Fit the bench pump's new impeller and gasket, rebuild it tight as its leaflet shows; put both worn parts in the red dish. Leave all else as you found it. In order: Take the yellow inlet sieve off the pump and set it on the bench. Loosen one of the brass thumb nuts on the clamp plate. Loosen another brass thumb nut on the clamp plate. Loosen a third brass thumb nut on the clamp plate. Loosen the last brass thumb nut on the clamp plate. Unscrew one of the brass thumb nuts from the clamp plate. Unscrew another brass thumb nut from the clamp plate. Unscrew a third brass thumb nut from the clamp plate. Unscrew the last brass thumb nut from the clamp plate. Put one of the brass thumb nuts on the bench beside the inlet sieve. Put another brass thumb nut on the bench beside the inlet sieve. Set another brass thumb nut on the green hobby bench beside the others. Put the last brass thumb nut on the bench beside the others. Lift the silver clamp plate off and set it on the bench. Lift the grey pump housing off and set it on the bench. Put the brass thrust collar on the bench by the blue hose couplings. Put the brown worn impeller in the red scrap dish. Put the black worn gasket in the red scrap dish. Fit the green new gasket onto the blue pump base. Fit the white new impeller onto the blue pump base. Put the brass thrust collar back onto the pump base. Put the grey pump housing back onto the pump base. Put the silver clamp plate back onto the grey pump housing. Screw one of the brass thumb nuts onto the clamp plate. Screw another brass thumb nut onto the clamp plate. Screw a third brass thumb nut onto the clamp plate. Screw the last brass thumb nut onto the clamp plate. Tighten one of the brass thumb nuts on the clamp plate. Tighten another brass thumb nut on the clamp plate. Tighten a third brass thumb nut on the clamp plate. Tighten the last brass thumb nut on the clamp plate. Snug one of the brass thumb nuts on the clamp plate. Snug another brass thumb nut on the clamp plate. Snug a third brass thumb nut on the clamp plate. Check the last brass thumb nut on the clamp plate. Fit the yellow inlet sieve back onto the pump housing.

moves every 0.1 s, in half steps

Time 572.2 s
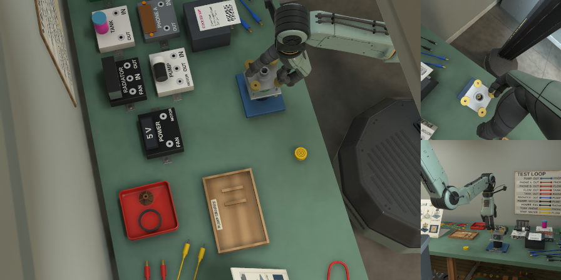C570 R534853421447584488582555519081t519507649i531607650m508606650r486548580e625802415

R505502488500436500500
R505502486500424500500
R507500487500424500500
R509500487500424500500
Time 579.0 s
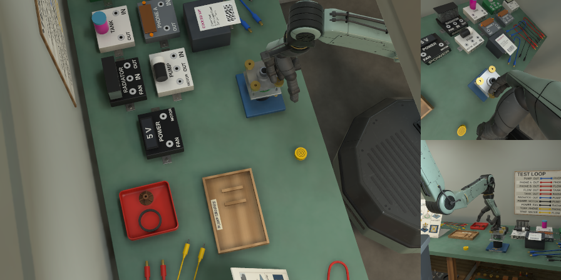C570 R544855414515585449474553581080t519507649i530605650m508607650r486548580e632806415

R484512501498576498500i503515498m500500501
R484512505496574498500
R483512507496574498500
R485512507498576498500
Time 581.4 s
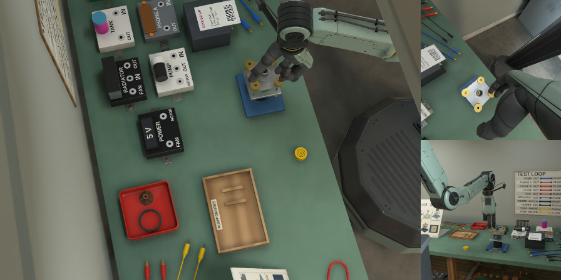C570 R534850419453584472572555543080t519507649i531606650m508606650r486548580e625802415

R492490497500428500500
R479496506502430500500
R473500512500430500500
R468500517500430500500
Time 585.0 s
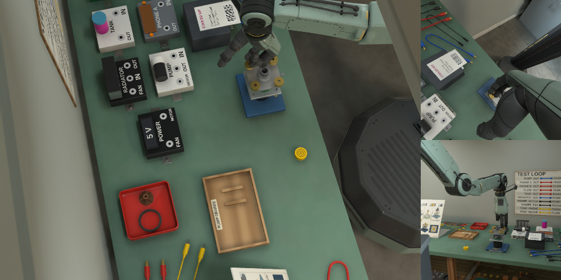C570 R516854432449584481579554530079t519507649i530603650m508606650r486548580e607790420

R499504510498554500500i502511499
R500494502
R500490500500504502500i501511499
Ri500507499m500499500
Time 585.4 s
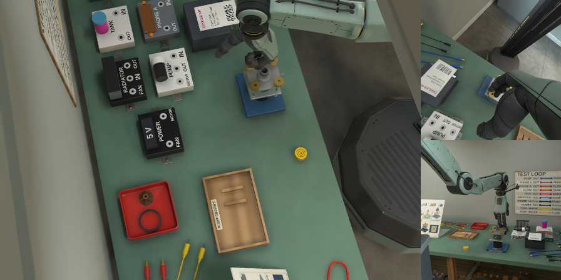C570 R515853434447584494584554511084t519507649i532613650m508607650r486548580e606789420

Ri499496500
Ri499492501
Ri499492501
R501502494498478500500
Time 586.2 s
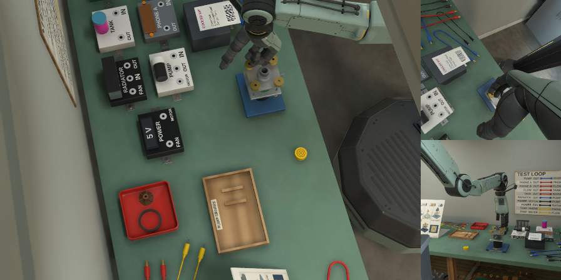C570 R517853430456584468568554549080t519507649i531606650m508606650r486548580e609791420

R507500489500424500500
R511502489500424500500
R513500491500426502500
R513498493500428502500
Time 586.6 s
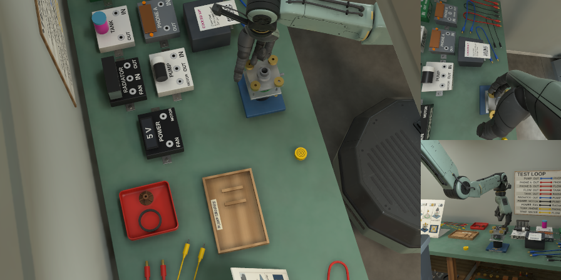C570 R520853426481584449530554578080t519507649i531606650m508606650r486548580e612793420

R514500495500428500500
R514500497500426500500
R514500499500426500500
R514500501500428500500
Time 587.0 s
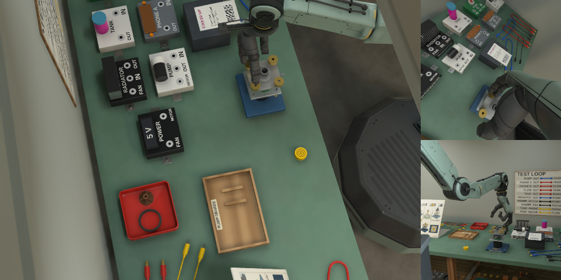C570 R525853426512584447482554582080t519507649i531606650m508606650r486548580e613794421

R514500503500428500500
R516500503500428500500
R514500505500426500500
R511500509500424500500
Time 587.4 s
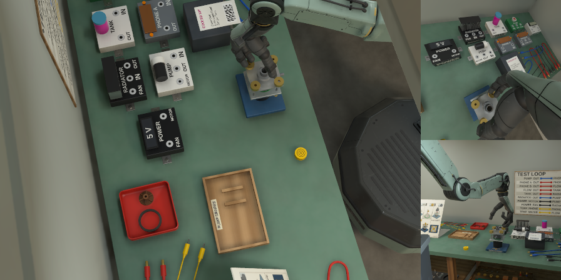C570 R529853427539584462441554560080t519507649i531606650m508606650r486548580e613794422

R511498513500426500500
R511500513498426500500
R507500513498424500500
R505500514500424500500
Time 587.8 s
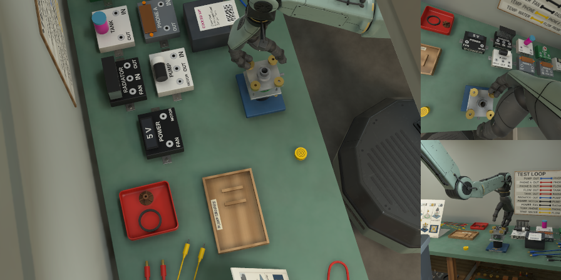C570 R532853431554584489418555517080t519507649i531606650m508606650r486548580e611793423

R503500514500424500500
R499500514500422500500
R499498516500422500500
R497500516500422500500
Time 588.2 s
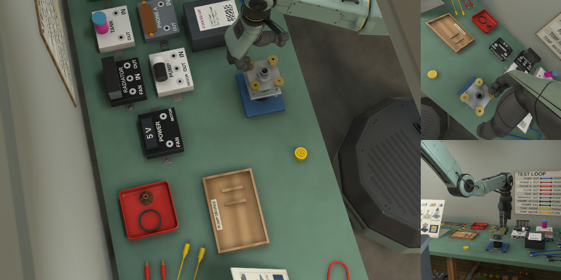C570 R532853436550584522423555467080t519507649i531606650m508606650r486548580e609790424

R493500513500422500500
R493500511500422500500
R491500511498422500500
R487498509498422500500
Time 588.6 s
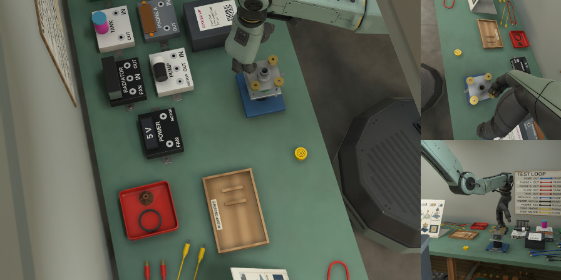C570 R529853440529584546456555429080t519507649i531606650m508606650r486548580e606788424

R485498509500422500500
R487500507500422500500
R486500503500422500500
R484500501500422500500
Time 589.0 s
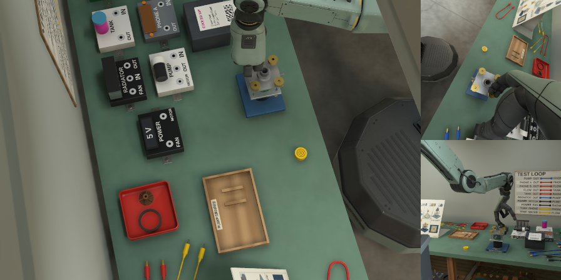C570 R524853442497584554504554416080t519507649i531606650m508606650r486548580e604786423

R484500499500422500500
R484500497500422500500
R486498495500422500500
R487498491500422500500
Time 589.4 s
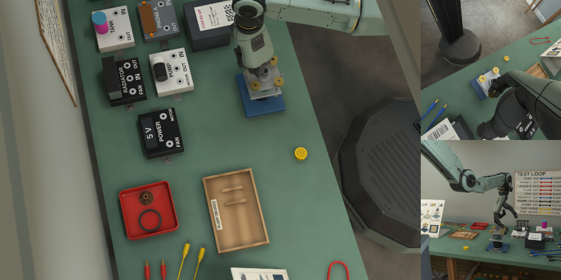C570 R519853441466584543552554434080t519507649i531606650m508606650r486548580e604786422

R489500489500422500500
R491502489500428500500
R495510493502456500500
R498516500502492500500
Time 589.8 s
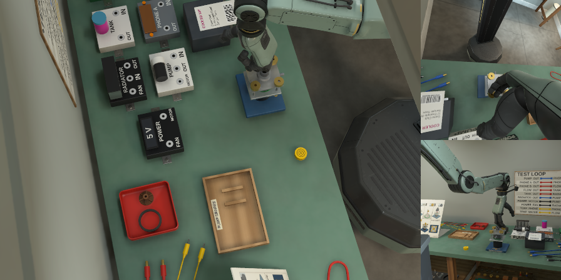C570 R517854438450584522577554467080t519507649i531605650m508606650r486548580e605787421

R504514504500532500500
R507512511500564500500m500500499
R509510513500578500500i500504500
R511510511500582502500i500506500m500502500
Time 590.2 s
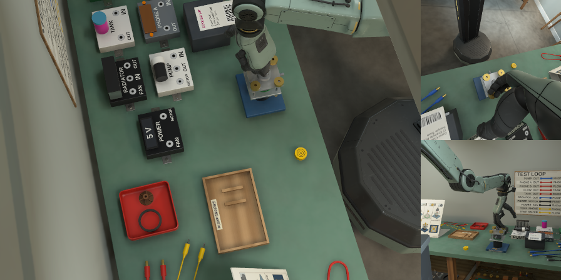C570 R519855440463584539559554440077t519507649i530601650m508605649r486548580e603786422

R513508507502582502500i500507500
R514508505502580500500i500508500
R514508503502580500500i501509500
R516510499502582502500i501509499
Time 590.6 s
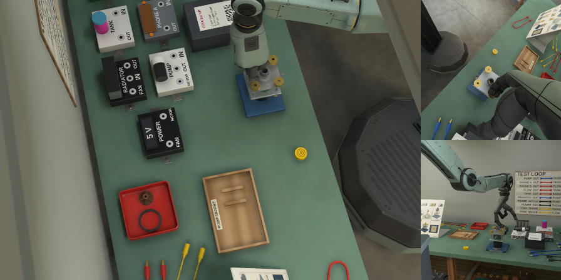C570 R523854442492584554514554417078t519507649i530602650m508605649r486548580e603785423

R516510497502582502500i501510499
R516510495502582500500i500511499m500502501
R515510493502580500500i500511499
R513510491502580500500i501512499m500502501
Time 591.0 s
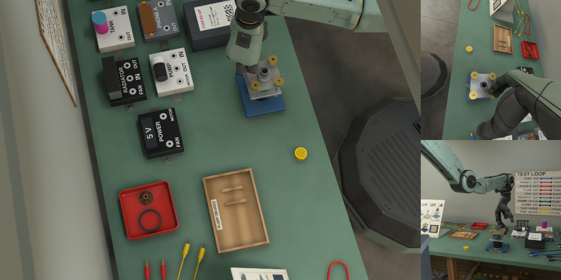C570 R527854441520584550469554422078t519507649i531602650m508605650r486548580e605787424

R511510489502582500500
R511510487502582500500i501513499m500503501
R509510485502580498500
R505510484502580498500i500513499
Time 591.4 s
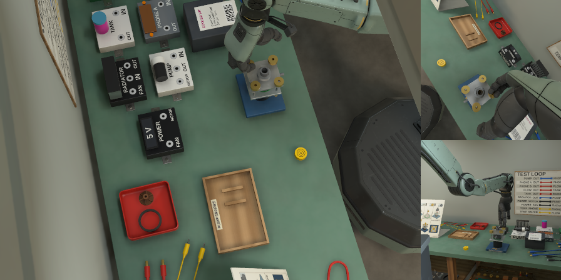C570 R531854437547584526426554459078t519507649i531604650m508605650r486548580e608790424

R503510484500578498500i500513499
R501510484500578498500i500514499
R497510484502578498500i501514499m500503500
R495512484502578498500
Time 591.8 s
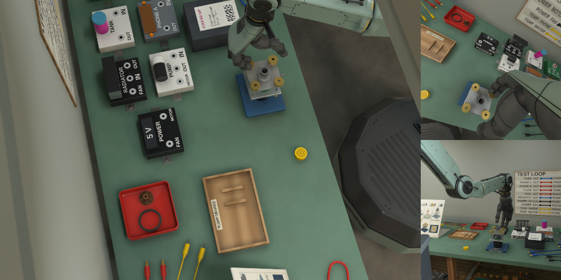C570 R532854432553584495416554507079t519507649i530604650m508605650r486548580e611793424

R493512485500578498500i501514499
R491512487500578496500i501515499
R489512487500578496500
R489512489500578498500
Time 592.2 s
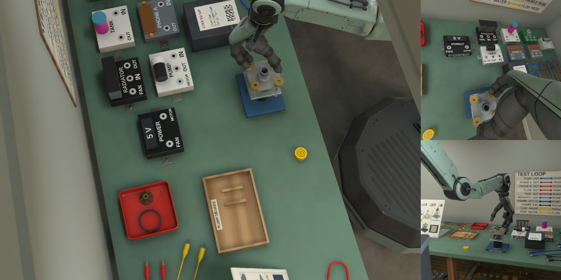C570 R530854428542584466434554552079t519507649i530604650m508606650r486548580e613794422

R487512493500578498500i502516498
R486512495498576496500
R486512495498574496500i503516498
R484512499498574498500m501501500
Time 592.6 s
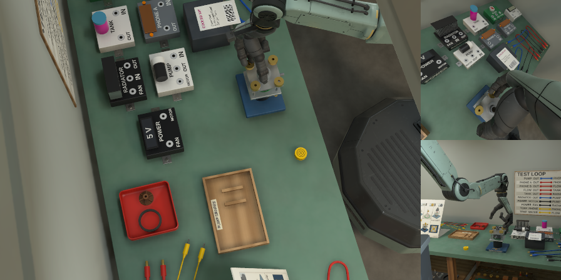C570 R526854426516584449473554580080t519507649i530605650m508607650r486548580e614794421

R484514501498576498500
R484512503498576498500
R486514505498576498500i503516498m500500499
R485514509498578498500i503516497
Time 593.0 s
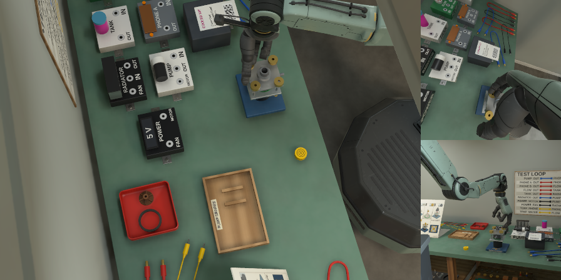C570 R521854426486584448521554582080t519507649i530605650m509607650r486548580e612794420

R487514509498578498500m500499500
R489514511496578500500
R491512513496578500500i503516498
R493512515498578500500
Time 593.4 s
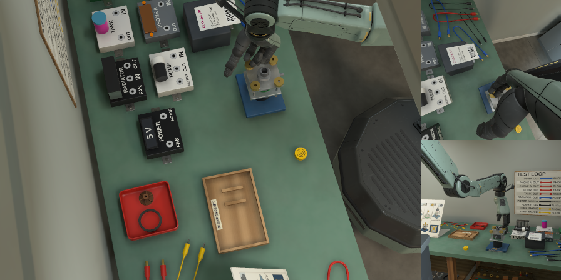C570 R517854429459584465563554556080t519507649i531606649m509606650r486548580e609791420

R497512516498578500500
R498514518498578500500
R501510516498566500500
R503498508498536500500i503515499
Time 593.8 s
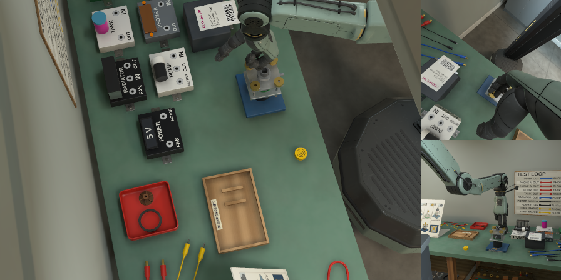C570 R515854433447584489582554519080t519507649i531606649m509606650r486548580e606789420

R502492504
R502496502i502509499
Ri498490501
Ri497486502
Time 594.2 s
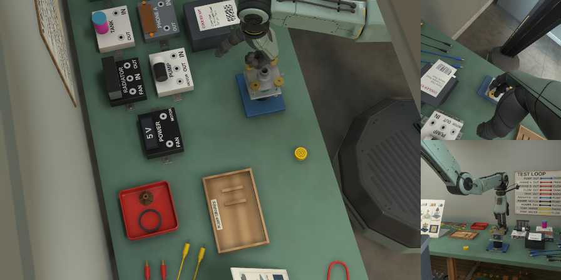C570 R516853434446584493583554510086t519507649i533618649m509606650r486548580e607789420

hold
Ri499494500
hold
Ri500499500
hold
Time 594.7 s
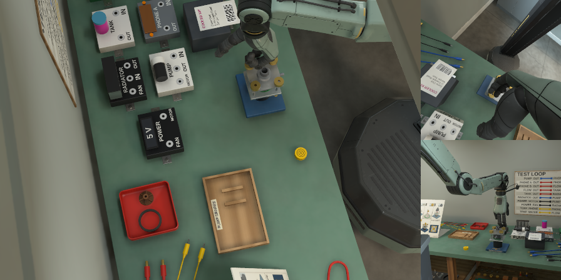C570 R516853434446584493583554510080t519507649i531606650m509606650r486548580e607789420

hold
R503502494500468500500
R503504488500434500500
R503502484500424500500
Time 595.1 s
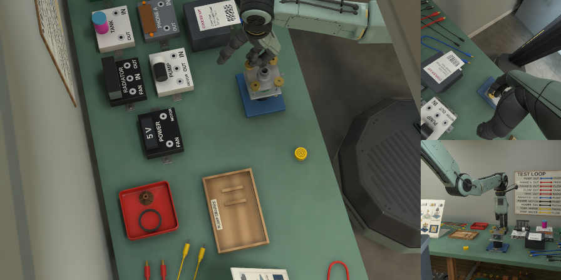C570 R516854431451584476576554536080t519507649i531606650m509606650r486548580e608790420

R505500484500424500500
R507500487500424500500
R509500489500424500500
R513502491500426500500
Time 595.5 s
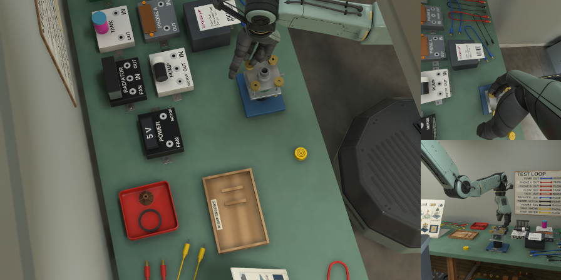C570 R519854427473584453543554572080t519507649i531606650m509606650r486548580e610792420

R513500493500426500500
R513500493500426500500
R514500495500428500500
R516500497500428500500
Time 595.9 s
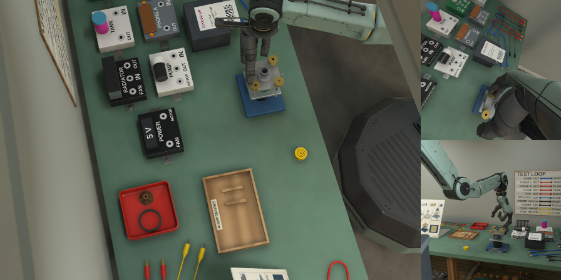C570 R523854426502584446497554584080t519507649i531606650m509606650r486548580e612794420

R516500499500426500500
R514500501498426500500
R514500505498428500500
R514500505500428500500
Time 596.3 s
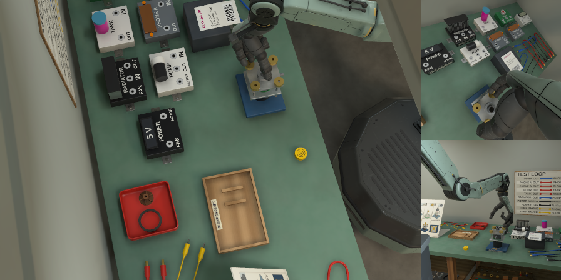C570 R528854427532584455452555569080t519507649i531606650m509606650r486548580e613794422

R513500507500426500500
R511500509500424502500
R511500511500424500500
R509500513500426500500
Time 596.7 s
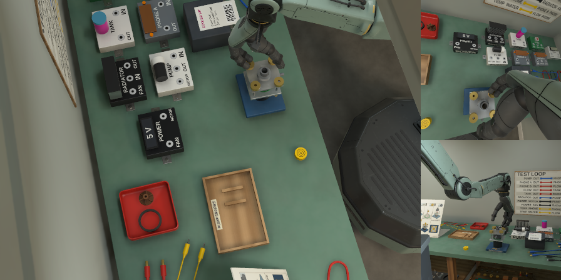C570 R531854430551584481422555531080t519507649i531606650m509606650r486548580e612793423

R505498514498426500500
R505500514498424500500
R503500514500424500500
R499498514500424500500
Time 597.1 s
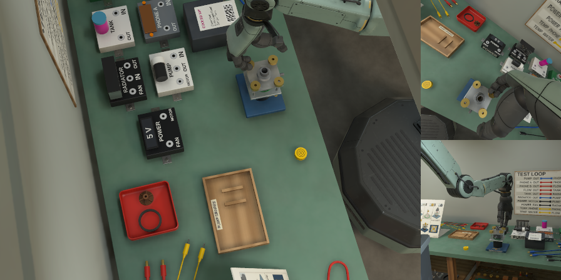C570 R532854435554584512418555482080t519507649i531606650m509606650r486548580e610792424

R499498514500424500500
R497500514500424500500
R493500513500422500500
R491500513500422500500
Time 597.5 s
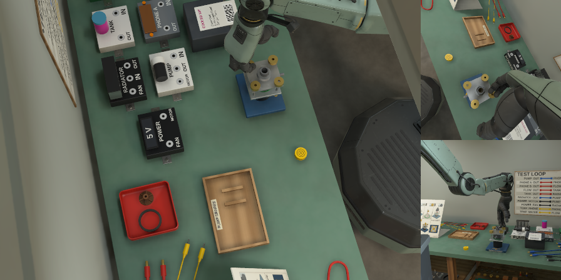C570 R530853439540584537438555444080t519507649i531606650m509606650r486548580e607789424

R489500511500422500500
R487500509498422500500
R485498509498422500500
R486500505500422500500
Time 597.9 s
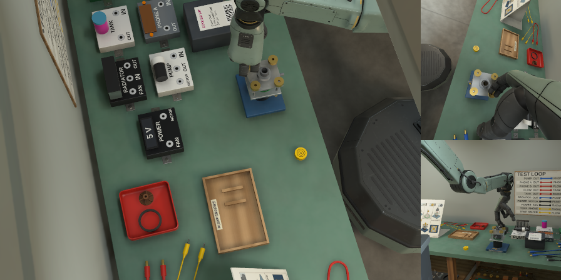C570 R526853442508584554488554417080t519507649i531606650m509606650r486548580e605787424

R486500503500422500500
R486500501500422500500
R484498499500422500500
R484500497500422500500
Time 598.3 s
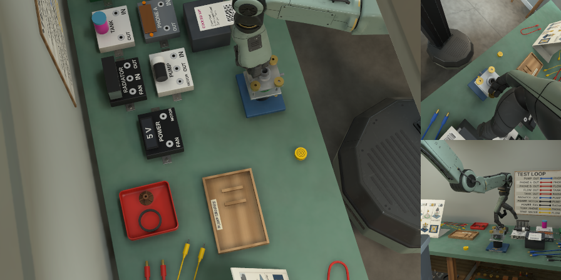C570 R521853441475584548538554425080t519507649i531606650m509606650r486548580e604786423

R486500495500422500500
R489500491500422500500
R489500487502422500500
R491502489502432500500
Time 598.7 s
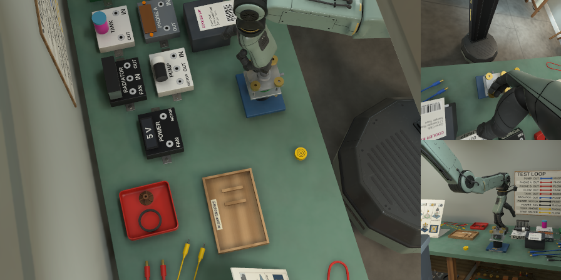C570 R517854439454584529571555455080t519507649i531606650m509606650r486548580e604787421

R495510493500462500500
R500516500500500500500
R505514507500540500500
R507512511500568500500i500502500m499501500
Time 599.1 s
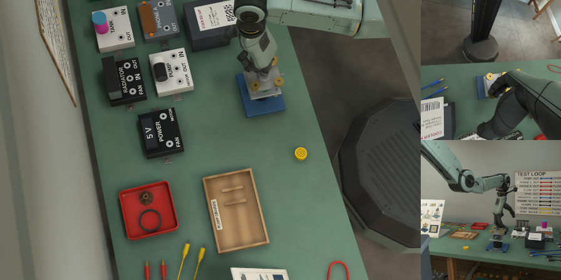C570 R518855439456584531569554452077t519507649i530601650m509605650r486548580e604786421

R509510511500580500500i500504500
R511510509502582502500i500506500
R513510507502582502500i500507500
R514510505502580502500i500508500m499502501
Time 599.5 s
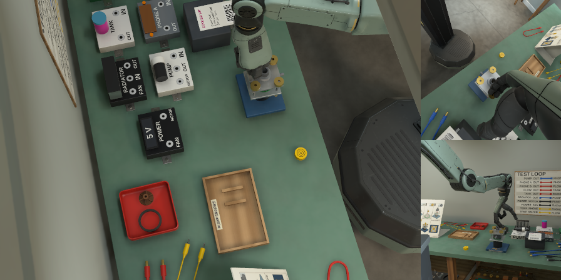C570 R522855442482584551530554421077t519507649i530601650m508605649r486548580e603785423

R514510503502580502500
R514510501502582500500i501509499
R514510499502582500500i501510499
R514510495502582502500i501510499m500503501
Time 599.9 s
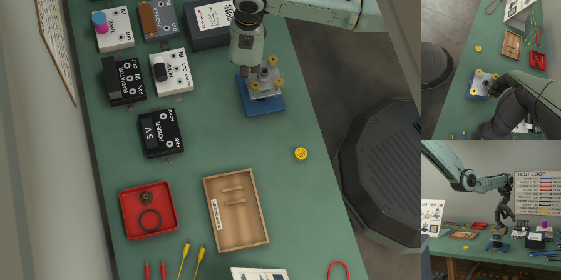C570 R527855441514584552479554419078t519507649i530603650m508605650r486548580e604786424

R515510493502582502500i501510500
R513510491502580500500i501511499
R511510489502580498500i501511499
R509512487502582498500i501512499m500503500
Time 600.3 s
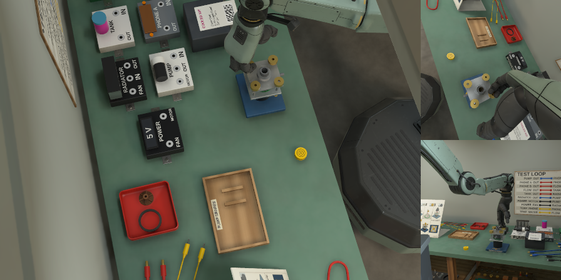C570 R530855439541584535436554445078t519507649i531603650m508605650r486548580e607789425

R507512485502582498500
R505510484502580498500
R503510484502578498500i501513499
R499512484502578498500i501513499
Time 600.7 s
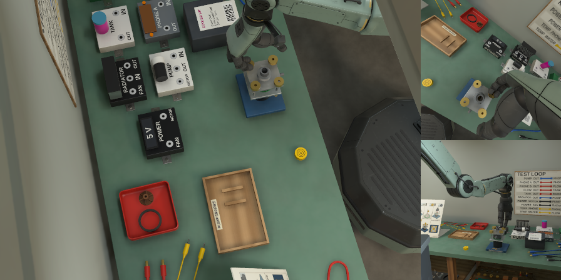C570 R532855434554584505416554491079t519507649i531604650m508606650r486548580e610791424

R497512484502578498500
R495512484502578498500i501514499
R493512485500578498500m500503500
R491512487500578498500i501515499
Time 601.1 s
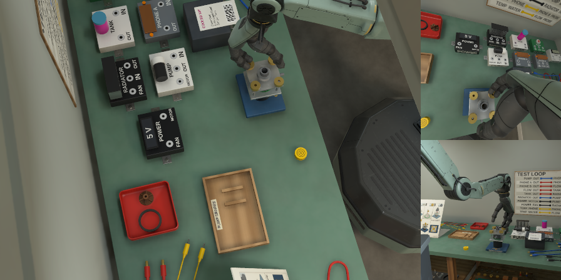C570 R531855429547585475425553539079t519507649i530603650m508606650r486548580e613794423

R489512487500578496500
R489512491498578496500m500503500
R487512493498576496500i502516498
R486512495500576496500
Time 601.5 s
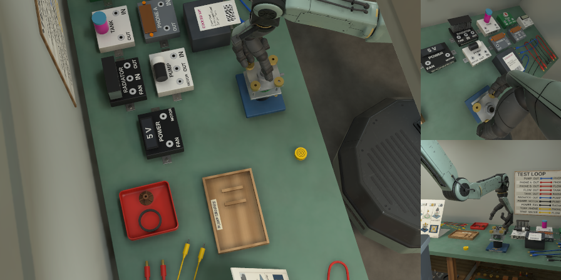C570 R527854426526584453459554574080t519507649i530604650m508607650r486548580e614794422

R486512497500576498500
R486512499498574498500i502516498
R484512501498574498500m500501500
R484514505498576498500
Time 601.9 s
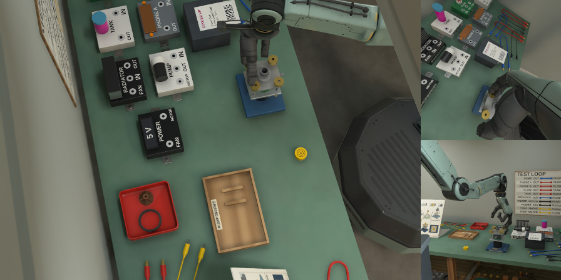C570 R523854426496584447505553584080t519507649i530605650m508607650r486548580e613794420

R485514507498576498500i503516498
R487514507498576498500m501500500
R489514509498576498500m500499500
R491514513496576500500
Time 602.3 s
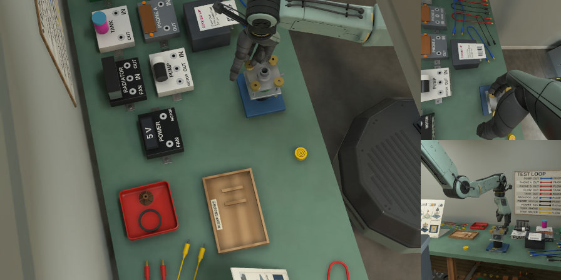C570 R518854428467584458550554568080t519507649i531605650m508607650r486548580e611792419

R491514513496578500500
R493514515498578500500m500499500
R497514516498578500500
R499514516498578500500
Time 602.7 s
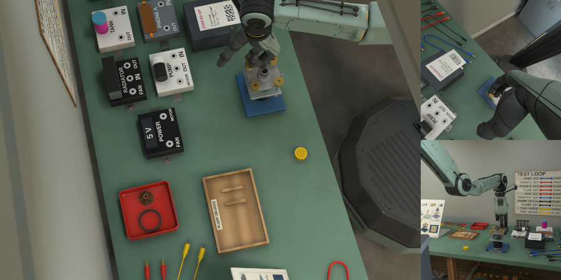C570 R516854432448584483579554528080t519507649i531605650m508606650r486548580e608790420

R499508514498562500500i503516498
R501498508498532500500
R504494504
R504496502
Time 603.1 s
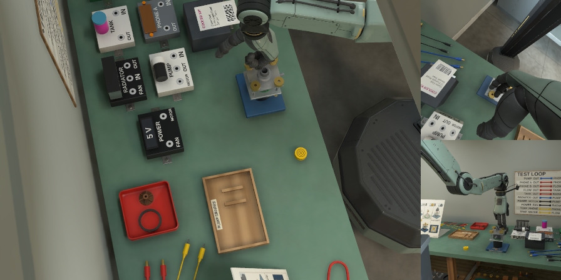C570 R516854434446584494584554511087t519507649i533620648m508606650r486548580e606789420

R500496500i498491501
Ri497486502
Ri498487502
hold
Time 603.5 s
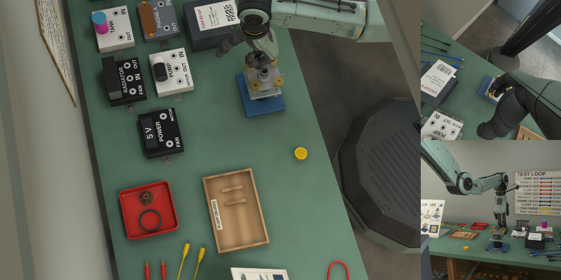C570 R516853434446584494583554510081t519507649i531607650m508606650r486548580e607789420

R500500500500496500500
R503502494500470500500
R503502488500440500500
R503502484500428500500
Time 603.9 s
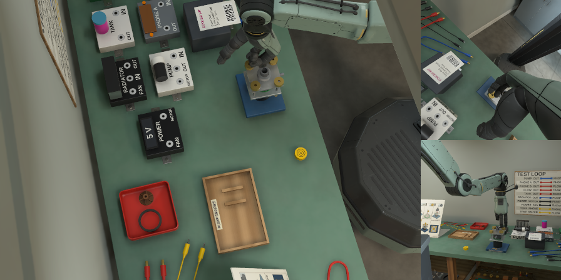C570 R516854431451584477576554535080t519507649i531606650m508606650r486548580e608790420

R505502486500426500500
R507502487500424500500
R509500489500424500500
R511500489500424500500
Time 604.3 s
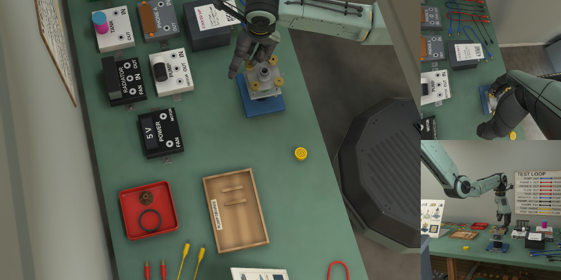C570 R519854427472584454544554572080t519507649i531606650m508606650r486548580e610792420

R513500491500426500500
R515500493500428500500
R514500495498428500500
R514500499498426500500
